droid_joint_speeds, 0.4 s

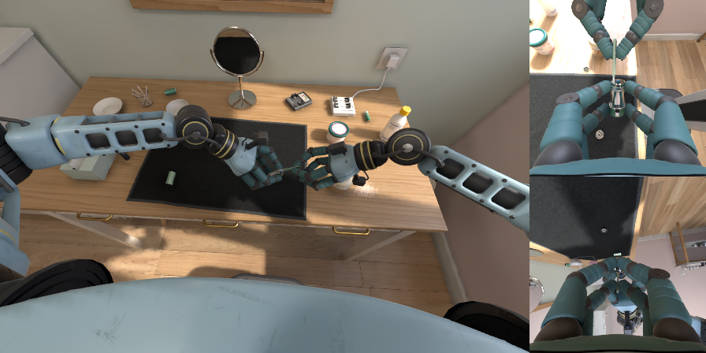R joints 46 61 -64 120 -77 47 47, 394 -55 169, 2 80 -60, -99 10 10, 0, tips 19 -7 131, 19 6 130, -19 8 131, -19 -8 131. L joints 73 52 -93 119 -84 41 -124, 392 14 151, 0 -70 -71, -100 -1 0, 14, tips 19 15 130, 19 -15 130, -19 -17 130, -19 15 130. Torso joints 685. Base. Head 6 60. Camera 119 6 617, 49 5 -87, 10 -100 0

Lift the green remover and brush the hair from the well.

[0.06, 0.23, -0.19, 0.46, -0.53, -0.33, 2.48, 1.00, 0.000, 0.000, 0.000, 0.000, 0.000, 0.000, 0.000, 0.000, 0.000, 0.000, 0.000, 0.000, 0.00, 0.00, 0.00, 0.00, 0.00, 0.00, 0.00, 1.00, 0.000, 0.000, 0.000, 0.000, 0.000, 0.000, 0.000, 0.000, 0.000, 0.000, 0.000, 0.000, 0.000, 0.000, 0.000, 0.000, 0.00, 0.00]
